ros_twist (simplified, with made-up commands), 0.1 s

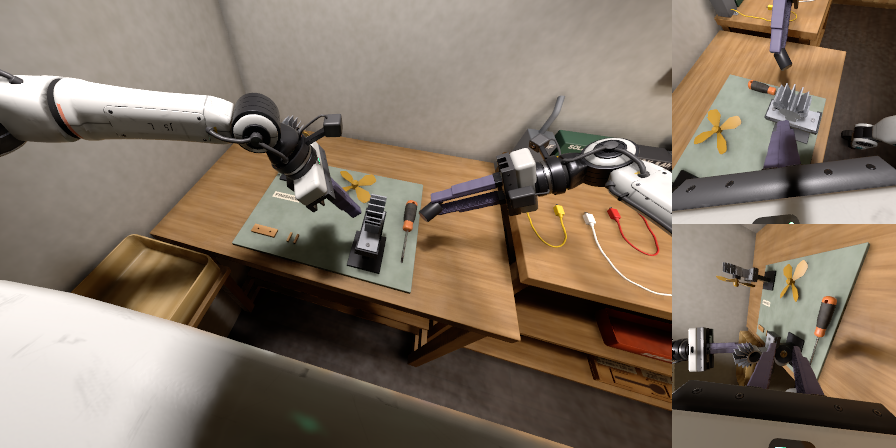R 543 -112 160, -6 83 -56, 5 -56 -83, 30. L 470 68 165, 24 -52 -82, -91 -41 0, 0. Base. Head 15 53. Camera 142 19 555, 58 16 -80, 26 -97 0

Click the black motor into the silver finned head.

right_twist: {linear: {x: -0.024, y: -0.012, z: 0.009}, angular: {x: 0.03, y: 0.24, z: -0.27}}
right_gripper: {position: 0.000}
left_twist: {linear: {x: 0.000, y: 0.000, z: 0.000}, angular: {x: 0.00, y: 0.00, z: 0.00}}
left_gripper: {position: 0.000}
cmd_vel: {linear: {x: 0.000, y: 0.000}, angular: {z: 0.00}}
head: {pan: 0.00, tilt: 0.00}
